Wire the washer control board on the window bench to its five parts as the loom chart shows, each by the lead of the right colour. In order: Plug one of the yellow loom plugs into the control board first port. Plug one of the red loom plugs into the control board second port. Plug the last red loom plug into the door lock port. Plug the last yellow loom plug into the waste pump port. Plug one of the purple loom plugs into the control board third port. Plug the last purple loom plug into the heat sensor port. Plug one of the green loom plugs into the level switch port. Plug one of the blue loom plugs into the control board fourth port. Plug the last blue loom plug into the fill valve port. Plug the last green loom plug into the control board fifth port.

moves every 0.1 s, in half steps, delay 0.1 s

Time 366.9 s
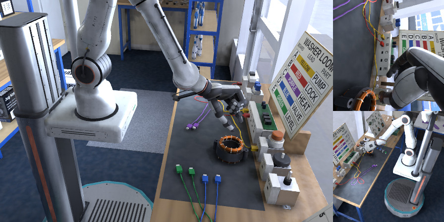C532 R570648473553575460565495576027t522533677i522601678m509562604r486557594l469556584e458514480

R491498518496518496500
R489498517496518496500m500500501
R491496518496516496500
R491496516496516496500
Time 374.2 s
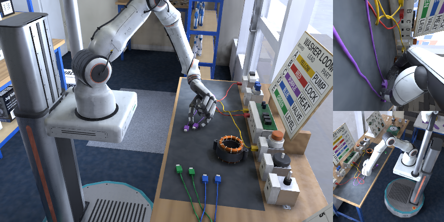C532 R539672508463564433585495448012t521543676i522591678m509562605r486557593l469556584e487544528

Rt500504500i500495500
Rt500504500i500495500
Rt500504500i500495500
Rt501504500i501495500
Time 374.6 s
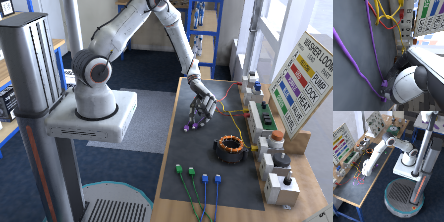C532 R539672508463564433585495448005t521547677i522586679m509562606r486557593l469556584e487544528

Rt501506498i501493498m500500499l501500499
Rt502516495i503484494m500500496r500500496l501500497
Rt503525491i504475490m500499495l501501496
Rt503526491i504475490m500500495r500500496
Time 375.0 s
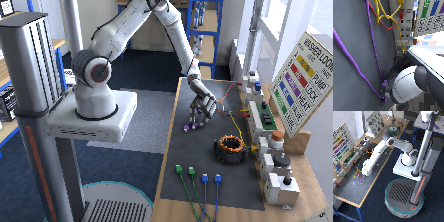C532 R539672508463564433585495448003t521548676i522583678m509562602r486557590l470556582e487544528

Rt503527490i504475490m500500495r500500496l501501496
Rt503526491m500500496r500500496
Rm500500496r499501496l500501497
R500494500m500500496r499501496l500501497
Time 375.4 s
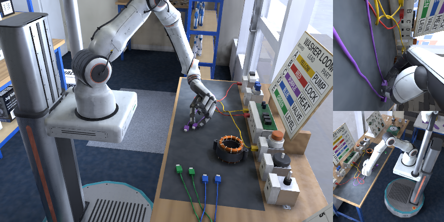C532 R539672508463564433585495448003t521549676i522583678m509562596r486558585l470558577e487544528

R504482504
R507466510502496500500m500500496r500501496l500501497
R509454515502488500500
R509450515500480500500m500501496r500502497l500501497
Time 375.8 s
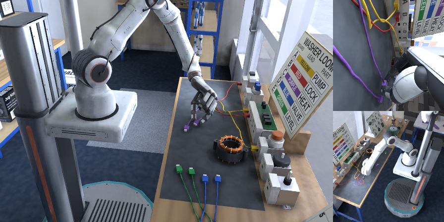C532 R541666510466564432587495451003t521549676i522583678m509562592r486558581l469559574e484540527

R509454511500472500500
R510458509500466500500
R510464507500462498500m500501499r499502499
R510468505500462498500
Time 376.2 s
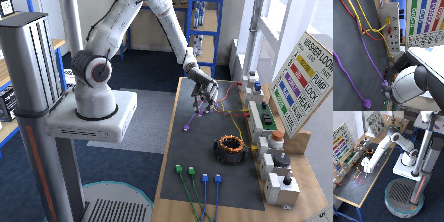C532 R545657512483564425596495474003t521549676i522583678m509564590r486560580l469560572e476531523

R510470501500464500500
R512474499502464500500
R514476497502464498500
R516478495502464498500
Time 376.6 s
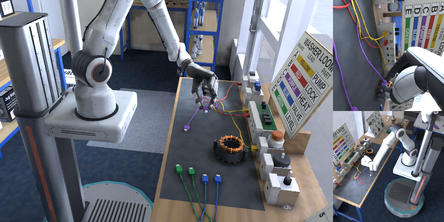C532 R549651513507564424600495505004t521549676i522583678m510564589r485561579l469560572e468524516

R518482493502462500500
R519486491502462500500
R519488491502464498500
R521490491502464498500
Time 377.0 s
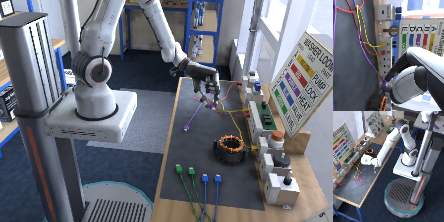C532 R554648512525564428596495529004t521549676i522583678m510564589r485561579l469560572e463519508

R521490491502462498500
R521492491502462498500
R523494489502464500500
R523496489502464500500
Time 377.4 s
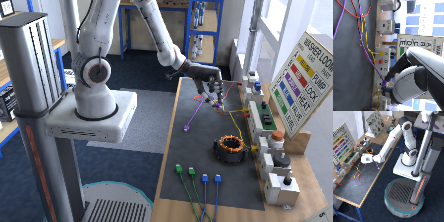C532 R560647511544564437584496555004t521549676i522583678m510564589r485561579l469560572e459516500

R523496489504464500500
R523498487504466500500
R523498487502466498500
R523500489502468500500
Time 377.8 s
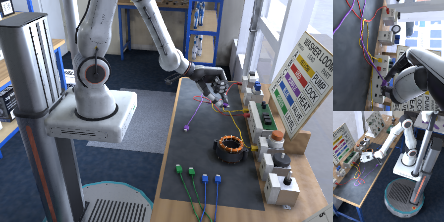C532 R566646510560564451566495575004t521549676i522583678m510564589r485561579l469560572e459515494

R523500489504470500500
R525500487504468500500
R527504487502468500500
R529504488502470500500
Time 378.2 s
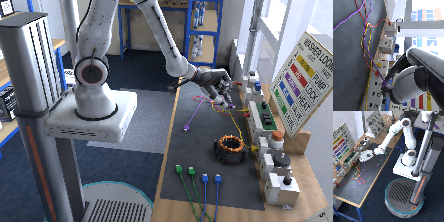C532 R572647509569564467547496588004t521549676i522583678m510564589r485561579l469560572e462515489

R531506488502468500500
R533510486502466500500
R537516486502466500500
R539524488504470502500
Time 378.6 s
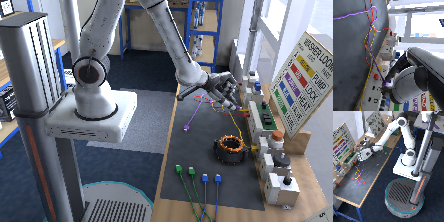C532 R579649508575564485523496597004t521549676i522583678m510564589r485561579l469560572e471519484

R537530488502478502500
R529530492502488500500
R518522495
R508510496
